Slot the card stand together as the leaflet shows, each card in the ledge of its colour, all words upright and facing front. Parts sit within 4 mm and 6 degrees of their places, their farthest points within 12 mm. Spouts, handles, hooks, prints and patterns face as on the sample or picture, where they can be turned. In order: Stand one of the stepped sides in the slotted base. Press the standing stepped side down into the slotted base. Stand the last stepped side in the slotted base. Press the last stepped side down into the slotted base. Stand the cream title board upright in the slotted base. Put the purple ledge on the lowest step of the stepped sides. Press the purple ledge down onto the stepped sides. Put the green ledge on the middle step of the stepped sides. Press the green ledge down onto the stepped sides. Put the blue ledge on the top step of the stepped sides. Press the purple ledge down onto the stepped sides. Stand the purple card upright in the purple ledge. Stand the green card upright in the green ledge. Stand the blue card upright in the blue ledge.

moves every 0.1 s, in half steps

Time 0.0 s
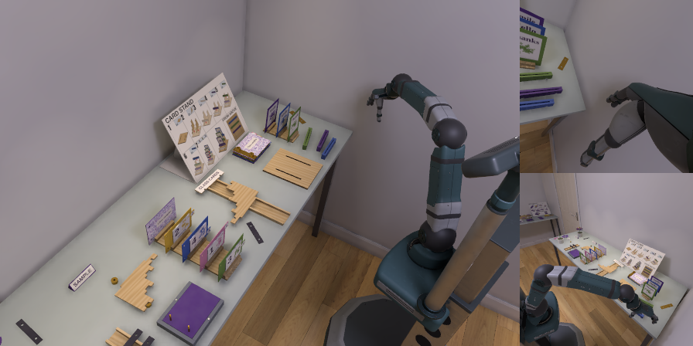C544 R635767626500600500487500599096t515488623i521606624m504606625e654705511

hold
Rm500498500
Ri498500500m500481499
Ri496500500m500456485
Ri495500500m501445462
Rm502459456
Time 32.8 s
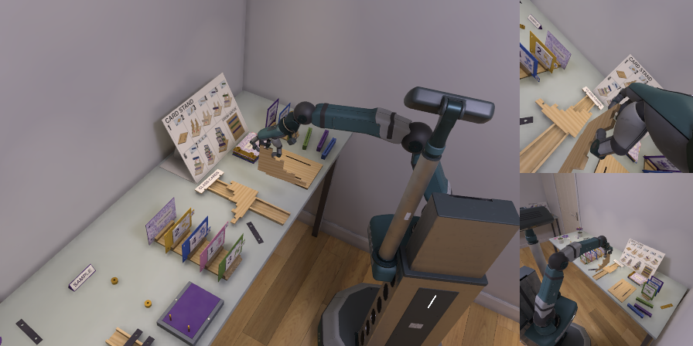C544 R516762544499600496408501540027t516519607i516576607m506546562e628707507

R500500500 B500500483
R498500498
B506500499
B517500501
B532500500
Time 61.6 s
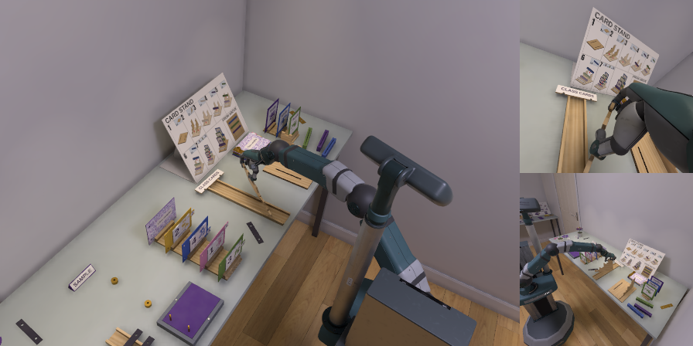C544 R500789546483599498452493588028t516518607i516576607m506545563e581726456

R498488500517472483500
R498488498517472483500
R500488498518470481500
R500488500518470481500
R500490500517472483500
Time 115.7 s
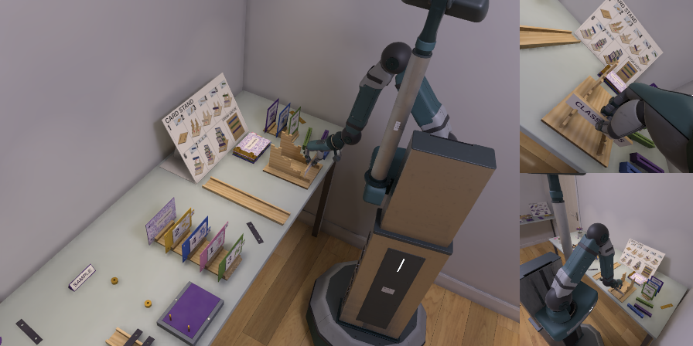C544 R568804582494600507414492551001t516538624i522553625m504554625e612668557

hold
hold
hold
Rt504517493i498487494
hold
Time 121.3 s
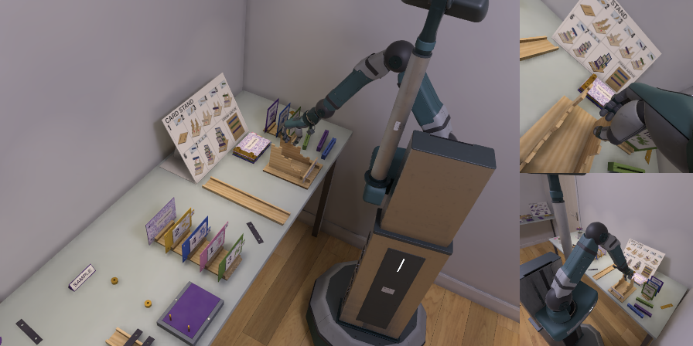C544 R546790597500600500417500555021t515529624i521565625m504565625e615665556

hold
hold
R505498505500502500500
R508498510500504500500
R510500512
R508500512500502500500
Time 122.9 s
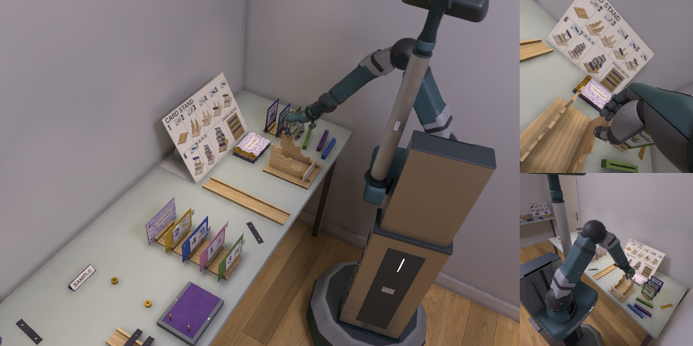C544 R547783599500600500418500557021t515529624i521565625m504565625e619662554

R500474500
R500490500
hold
hold
hold
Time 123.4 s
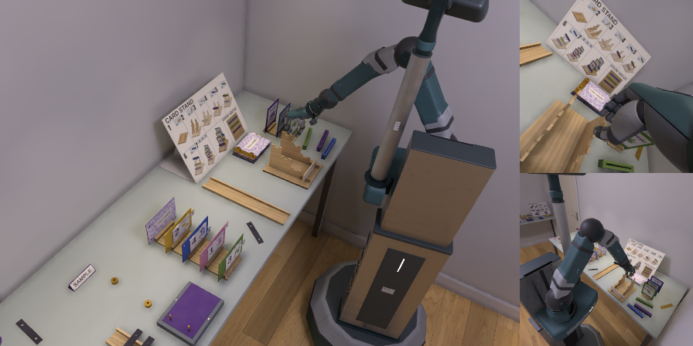C544 R547780599500600500418500557021t515529624i521565625m504565625e621660553

R527512531505500497500t500494500i500506500m500506500
R554522564511502494500
R567528581513502494500i500505500
R569528581514502492500
R571528580512502492500
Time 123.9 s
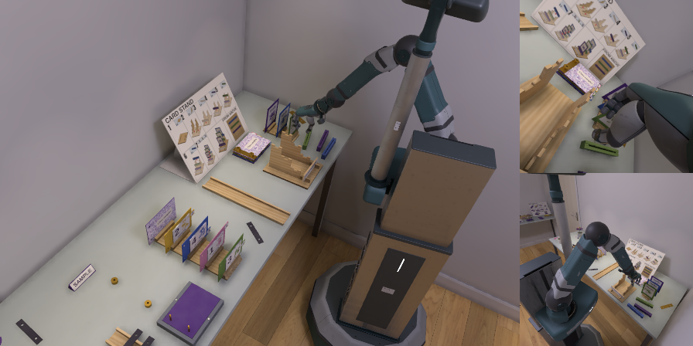C544 R561785615505599509418499558033t515523624i521571625m504571625e623662560

R573526580512504492500
R580526577512504492500
R583526572514502490500
R585528568512502490500
R586528564512504490500
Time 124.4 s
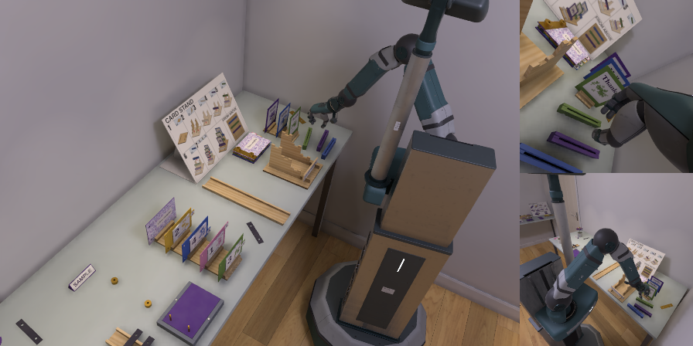C544 R581792634513597519420499560033t515523624i521571625m504571625e627666570

R579530559510504490500
R567536548508502491500
R541544532
R520548514503500496500
R508534503
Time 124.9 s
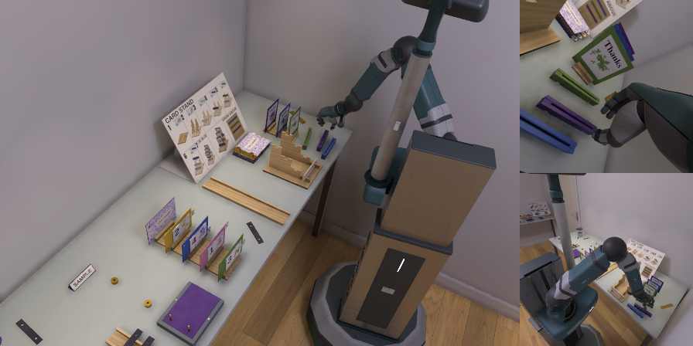C544 R592803642519596523421501561033t515523624i521571625m504571625e629672579

hold
hold
hold
hold
R498526500
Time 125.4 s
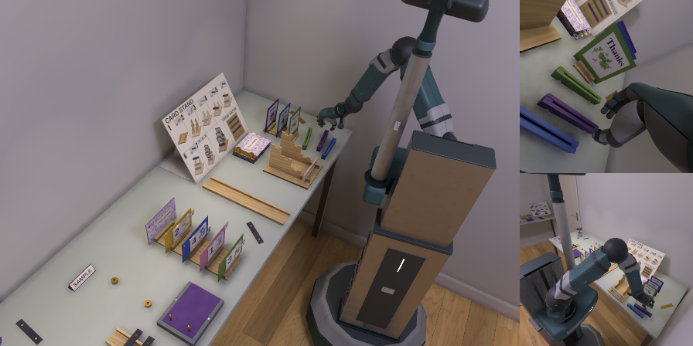C544 R592803642519595523421501561033t515523624i521571625m504571625e629674580

R498550500500502502500
R498558502
R500548500
R500538498
R500530498
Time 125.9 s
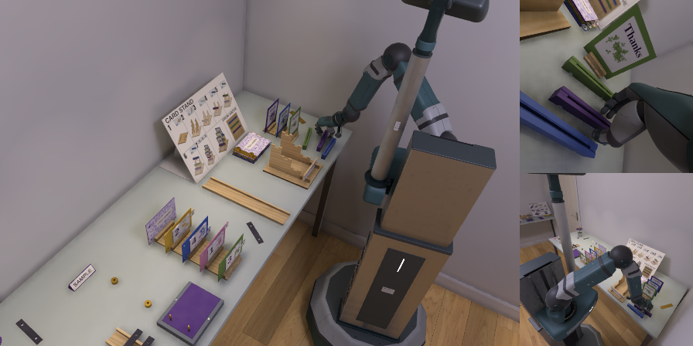C544 R592816642518596523421500562033t515523624i521571625m504571625e625682586

R500518500
hold
hold
hold
Rt500504500i500496500m500496500
hold
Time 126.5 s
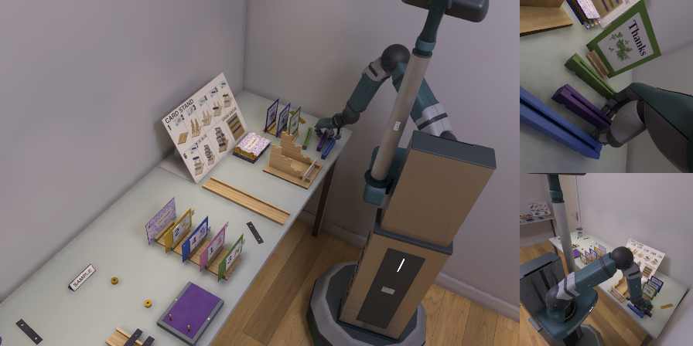C544 R592817642518596523421500562031t515524624i521570625m504570625e624684587

Rt500504500i500496500m500496500
Rt500503500i500496500m500496500
Rt500503500i500496500m500496500
Rt500503500i500496500m500496500
Rt500503500i500495500m500496500
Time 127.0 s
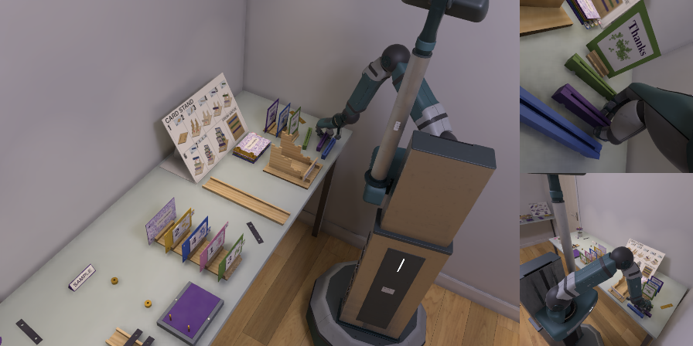C544 R592817642518596523421500562020t515529624i521563625m504564625e624684587

Rt500501500i500495500m500495500
Rt500498500i500495500m500501500
Ri500495500
Rt500503499i500499499m500498499
Rt501511498i500497498m500495499
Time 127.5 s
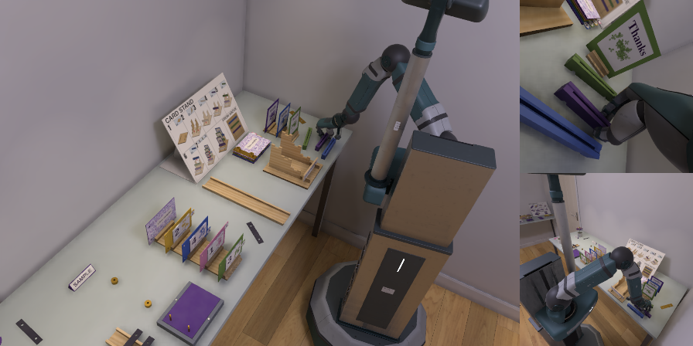C544 R592817642518596523421500562018t515527624i521558626m504563625e624684587

Rt502517496i500494497m500493498
Rt501516496i500491497
Ri499490497
Rm500494498
hold
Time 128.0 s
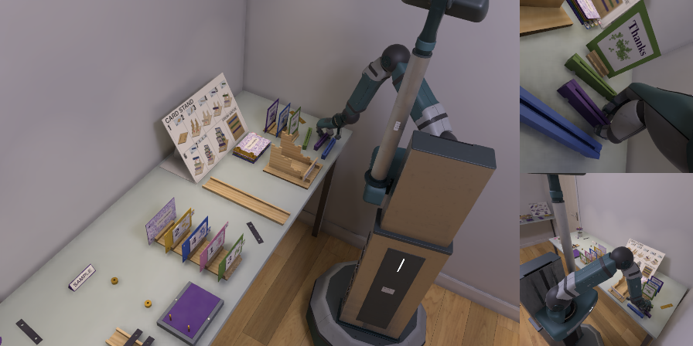C544 R592817642518596523421500562013t515531624i521559625m504560625e624684587

hold
R500494500
R500486500
R500472500
R500462500
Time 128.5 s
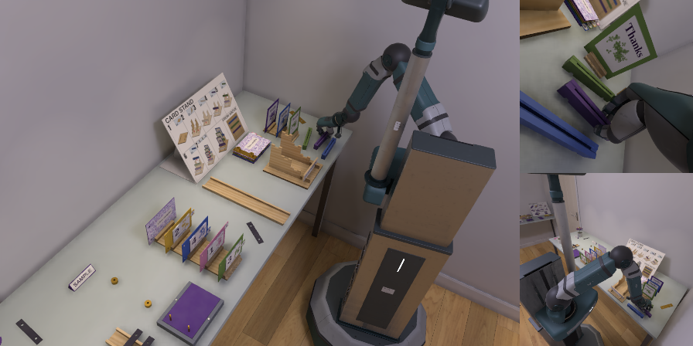C544 R592815643518596523421500562013t515531624i521558625m504560625e625682586

R500456500
R500458500
R500470500
R502484500
hold
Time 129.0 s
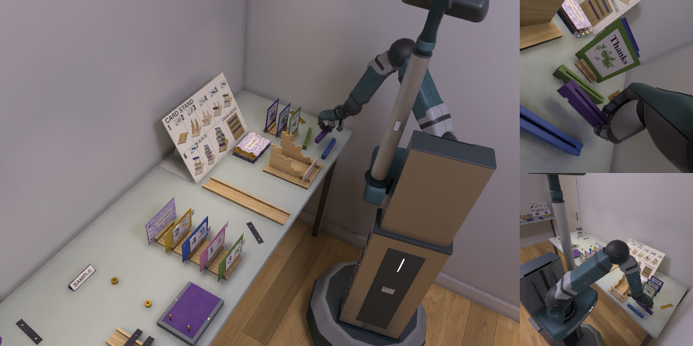C544 R592806643518596523421500562013t515531624i521558625m504560625e628676582

R500498500
hold
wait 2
R493478495500498500500
R486458489500496500500
R480444486502494500500
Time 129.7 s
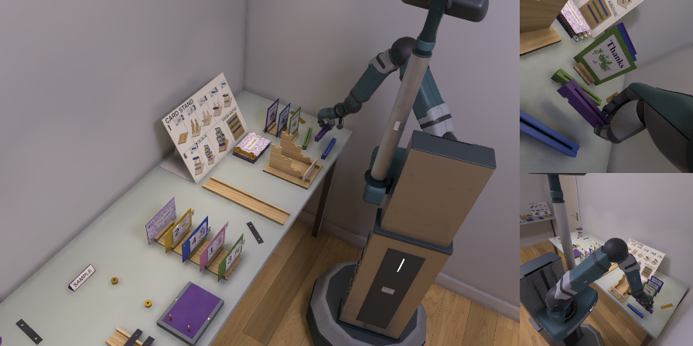C544 R591803642518596523421500561013t515531624i521558625m504560625e628673579

R482450489
R489468494500498500500
hold
R498498498
hold
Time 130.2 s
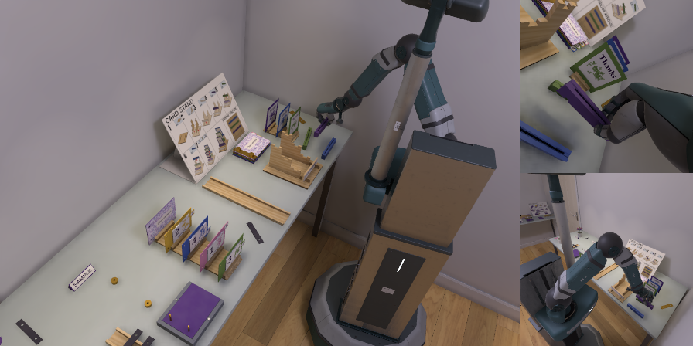C544 R588795640517596524419500559013t515531624i521558625m504560625e629668575

hold
hold
B496500500
B486500500
B471500498
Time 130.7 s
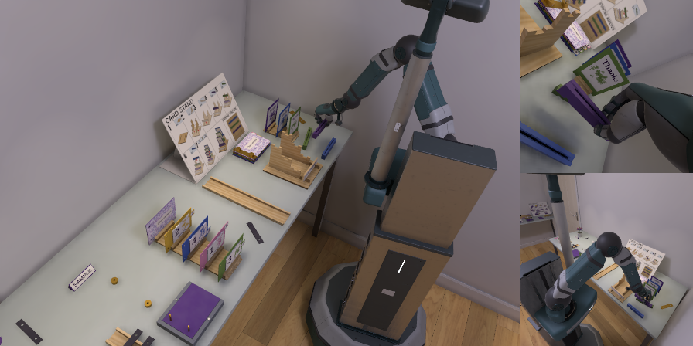C544 R585795636517596524418500558013t515531624i521558625m504560625e628668573

B456501493
B445501490
Rt499514496 B439501492
B438502493
B441502493
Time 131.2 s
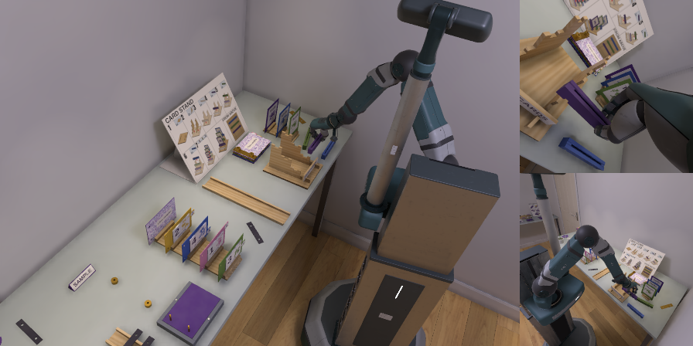C544 R578795612517596524419500558013t515531624i521558625m504560625e620668547

B449502495
B460502498
B475502498
hold
hold
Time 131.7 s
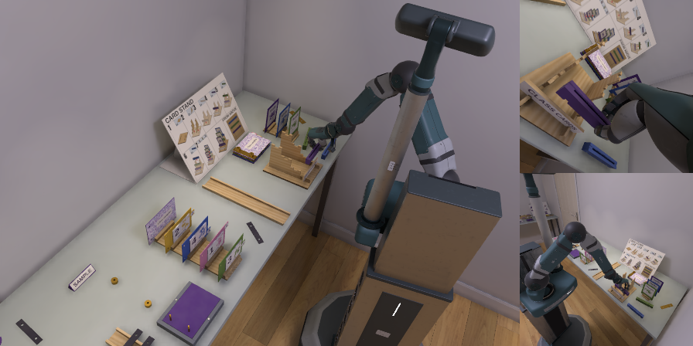C544 R574795596517596524420499559013t514531624i521558625m504560625e615668531

hold
hold
R498498498500500500500
hold
hold
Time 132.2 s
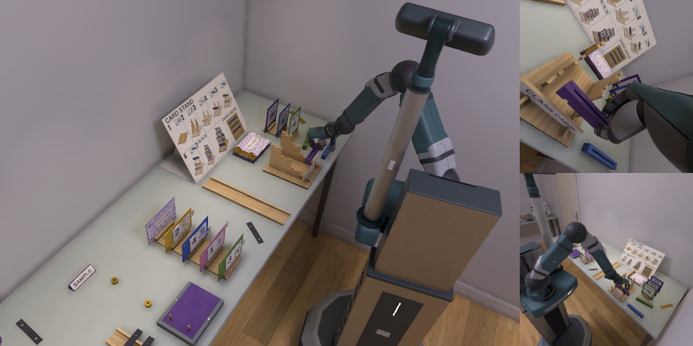C544 R573795596517596524419500559013t514531624i521558625m504560625e615668531

hold
R469498490500496502500 B500500500
R440500483497492504500
R432506482497492504500t501514496m500494497
R448514487499494504500
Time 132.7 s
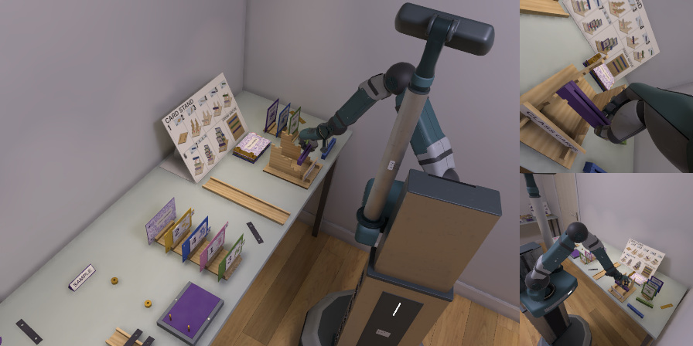C544 R563796594514596523417499556013t514531624i521558625m504560625e611670530

R471524493
R489528496
R496520497
R498508498
hold
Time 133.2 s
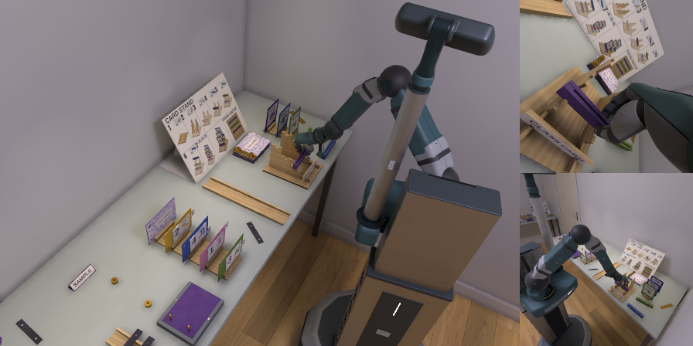C544 R560800593513596524416498555013t515531624i521558625m504560625e607674532

hold
hold
R498510500498502500500
R498520502496502499500
R498520502
R500512502
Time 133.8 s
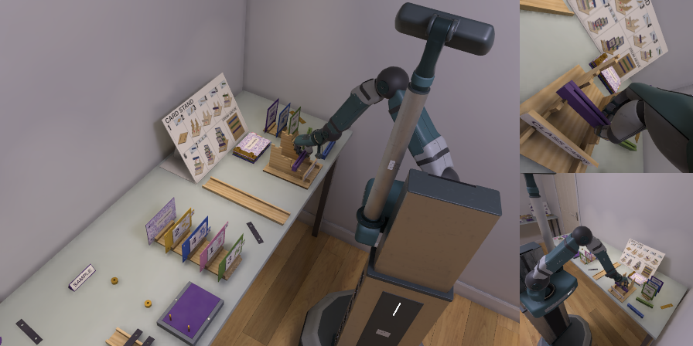C544 R560804593514597522417499555013t515531624i521558625m504560625e606676533

R500508498
R500510498
R500510500
R500510500
R500508500
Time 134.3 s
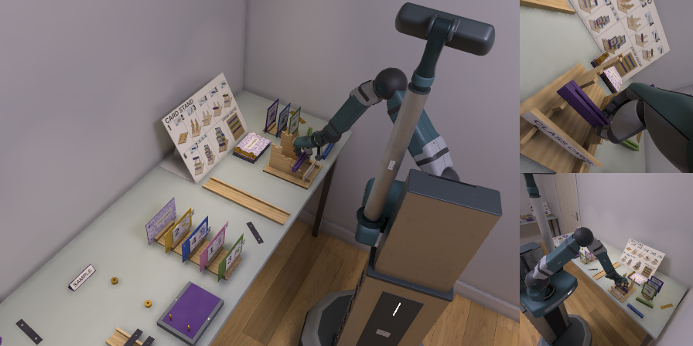C544 R560806593514597522417499555013t514531624i520558625m504560625e605677535

R500508498
hold
hold
hold
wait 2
R500502502498502502500
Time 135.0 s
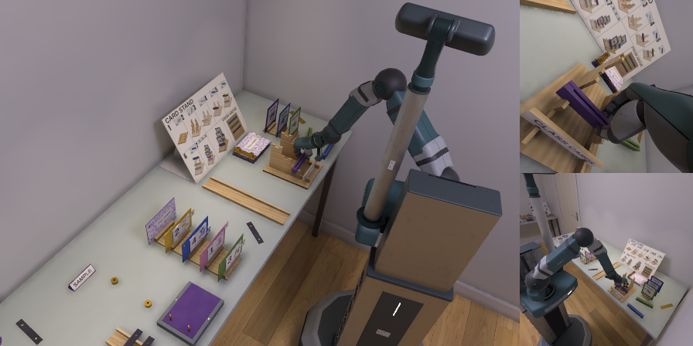C544 R560807593513597522417499555013t515531624i520558625m504560625e605678535

R502504502498504502500
R502506502
R500508500
R500510500
R500512500
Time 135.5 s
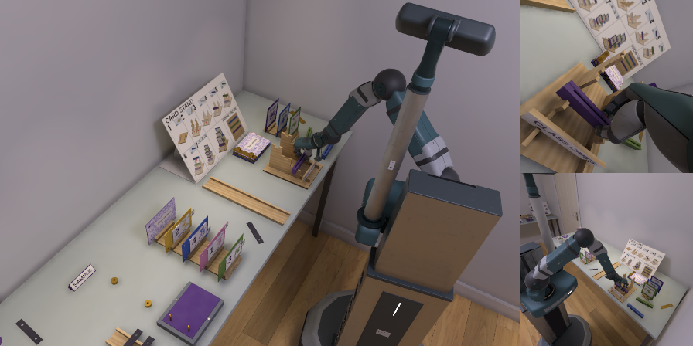C544 R560808593513597521418499557013t514530624i520558625m504560624e605679535

R500516500
R500516500
hold
Rt504514496i500492497
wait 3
R502504500t502508498i500496499m500498499
R502502500t499500500i499500500m500499500
Rt500498500i500502500m500502500
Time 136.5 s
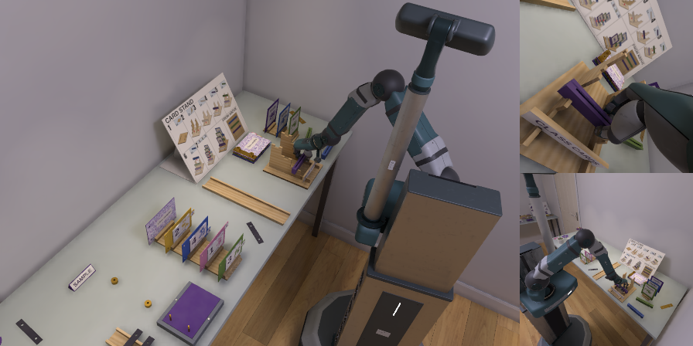C544 R560809593513597521418499557014t513530624i521558625m504560624e604680536

Rt500496500i500504500m500504500
R500500500t501491500i500512500m500510500
Rt501493500i500512500m500512500
R500496500t501497500i500508500m500511501
R500494500t501500500m500504501
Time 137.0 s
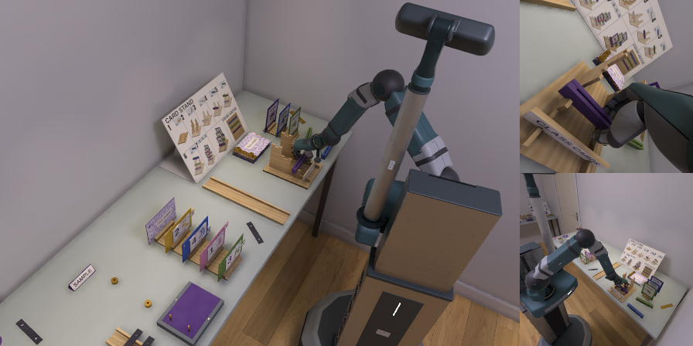C544 R560809593513597521418499557034t514522624i521570625m504571624e604680536

R500486500m500499500
R500474500m500498500
R500464500
R502460500m500499500
R502466500
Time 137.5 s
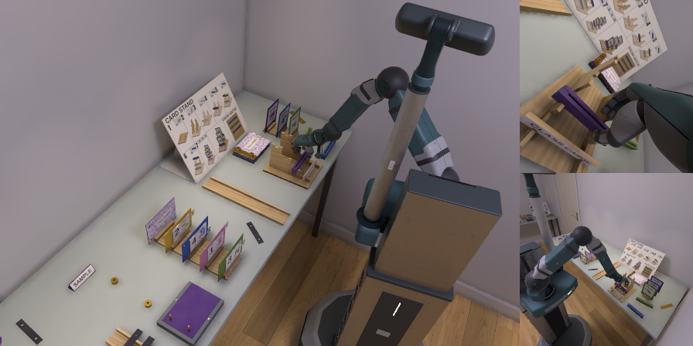C544 R560802593513597521418499557034t514522624i521571625m504572625e607675533

R500476500
R500488500
hold
hold
hold
hold
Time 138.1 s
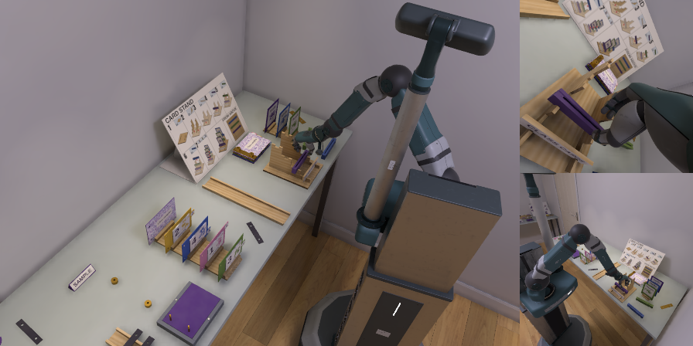C544 R560799593513597521418499557034t514522624i521571625m504571625e608673532

R507482485493512507500t501488500i500513500m500512500
R516464468485524514500t501487500m500513500
R519454459481528515500
R521454459481528515500
R519456463483528515500
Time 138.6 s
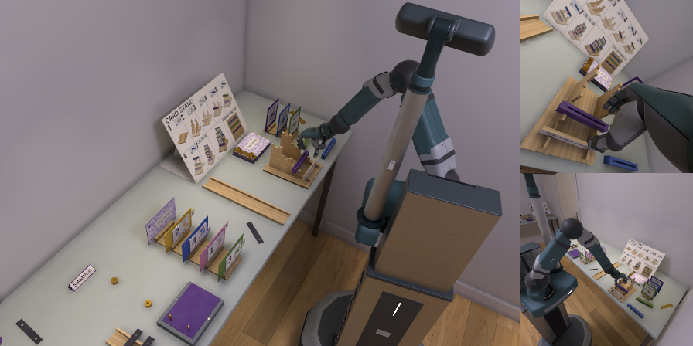C544 R564790585505600506431499573059t515509624i521584625m504584625e613665525

R518458465483528513500
R512472476488518508500
hold
hold
R498502502500500500500
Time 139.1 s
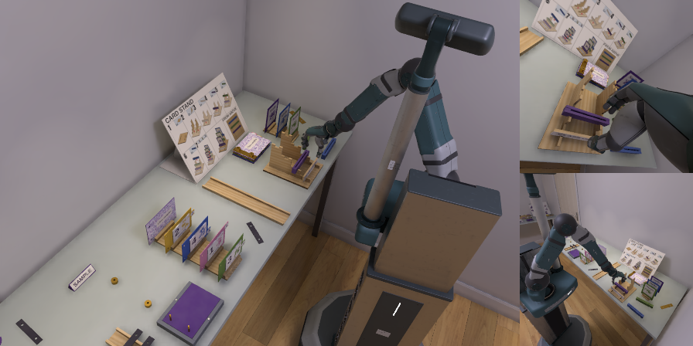C544 R565786580500600500439500579060t515509624i521584625m504584625e617660520

R500500500
hold
Rt500498501i500504501m500495499
Rt500491501i498511501m500479490
Rt500484500i496517500m501466472
Rt500483498i495515498m502468457
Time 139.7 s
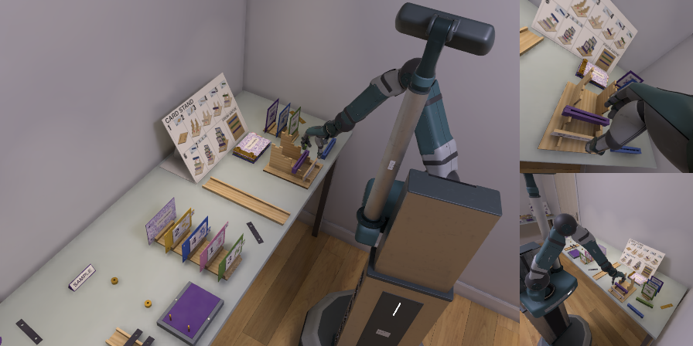C544 R565786580500600500439500579063t515503625i520592626m504569619e617660520

Rt500488498i496510498m501481466
Rm500496481
Rm501498493
Rm501499495
R500504500t500505501i500493501
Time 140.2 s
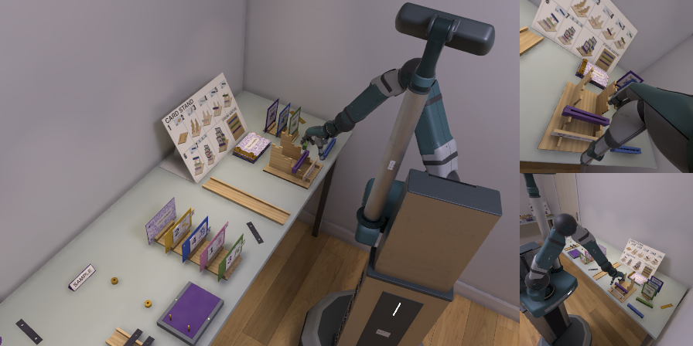C544 R565786580500600500439500579070t515488623i515604624m506543577e617660520

R500522498t500511501i500487501m500500498
R500542498t500512501
R500548498t500505501i500499500m500500499
R500542500t500503500i500501499
R500524500502498500500t500504500i500497500
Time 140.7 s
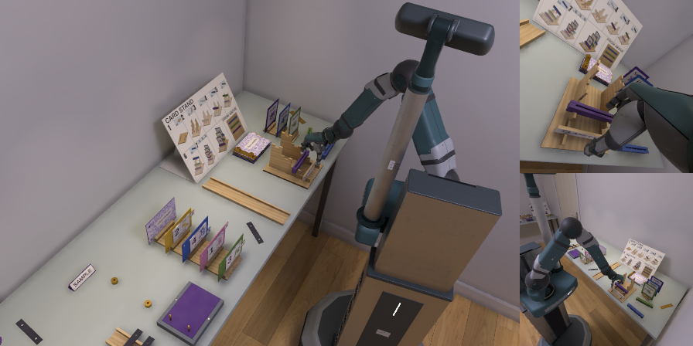C544 R565794580500600500439500579054t515499625i515593626m506543574e613665525

Rt500510500i501489500m500500498
Rt500499500i500501500m500500501
Rt500505500i500496500m500500499
Rt500498499i500504499m500500501
Ri500502499
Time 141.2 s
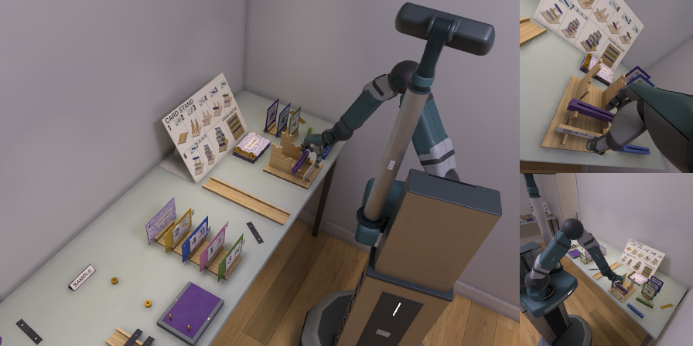C544 R565795580500600500439500579045t516505624i515588626m506543574e612666526

hold
hold
R500512500
R500524498498500500500
R500528498
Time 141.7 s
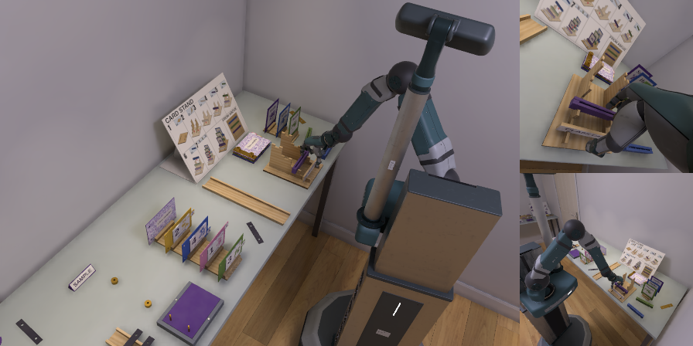C544 R565798580500600500439500579048t515503624i515590625m506543574e611667527

R500524500
R502520500
R502516500
R500512500
R500510500
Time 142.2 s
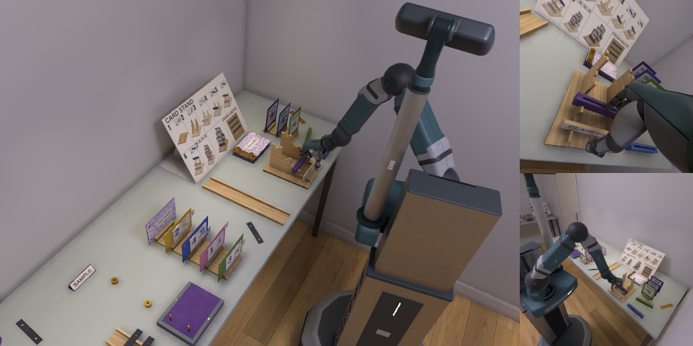C544 R565803580500600500439500579048t515503624i515590625m506543574e609670530

R500510500
R502512500
R502512500
R500508498
R500508498
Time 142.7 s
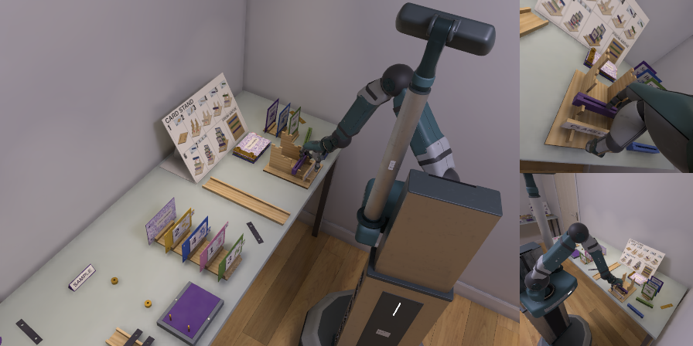C544 R565804580500600501439499579049t515503624i515591625m506543574e608671530

hold
Ri500499501
hold
R502508500
R502514498
R505518497
R505522495i501500500
R505524497
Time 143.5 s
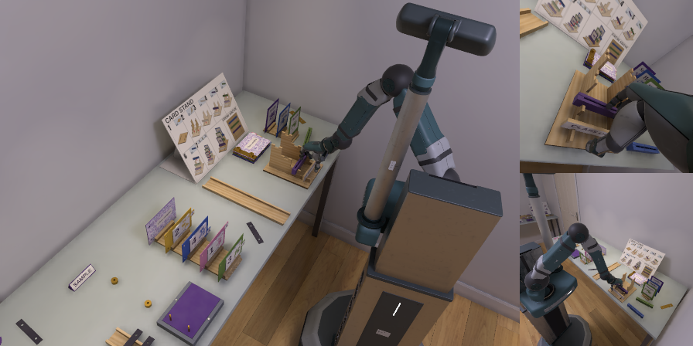C544 R565804580498600502439497579049t515503624i514591625m506543574e608672531

R505524497
R505526497
hold
Ri502497501
R502526498i502496501
hold
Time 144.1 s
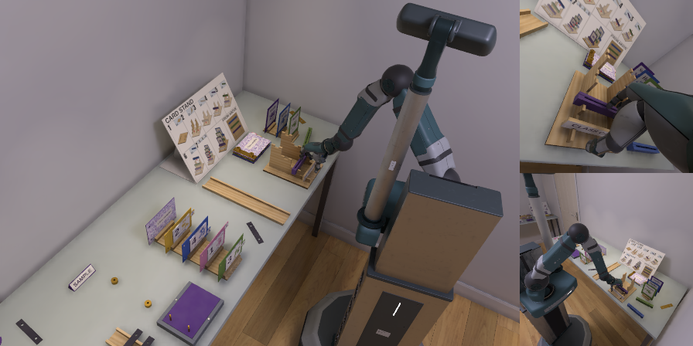C544 R565805579497600504439495579049t515503624i514592625m506543574e608672531

Ri502495501
hold
R502524498
R502512500i502495501
R499500504i502495502
R497486504i502494502
R500472500
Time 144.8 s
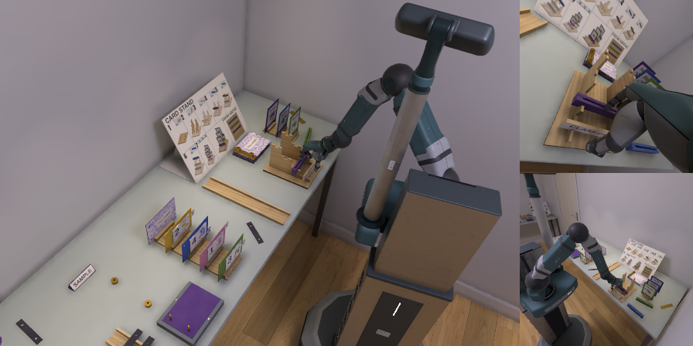C544 R565803580499600501439499579047t515503624i517587627m506543574e609671530

R500458500i500499500
R502458500i499503499
R500470500
R500484500i499503499
R500494500
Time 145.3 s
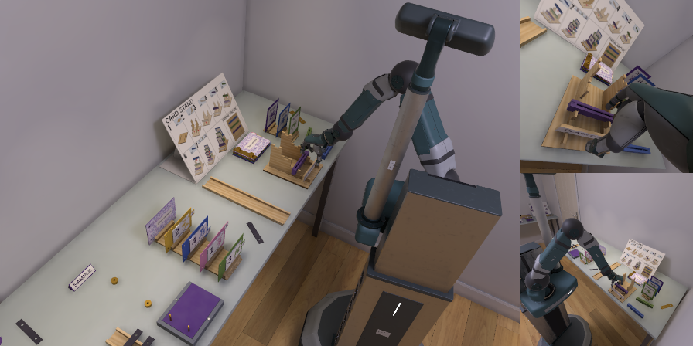C544 R565795580500600500439500579048t516503624i516589626m506543574e612666526

hold
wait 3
Ri500501500m500500501
Rt500496501i501505501m499501512
Rt500491500i503509500m498513533
Rt500488499i505509499m498542546
